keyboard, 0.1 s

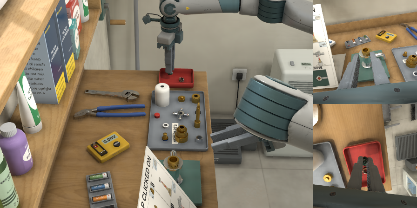R 42 880 1312, 1 100 0, 38 0 93, 11. L 149 765 795, -91 42 4, 4 0 100, 26. Base. Camera 1775, -1 62 78, 100 1 0

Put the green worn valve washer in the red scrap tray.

R> f2 x11
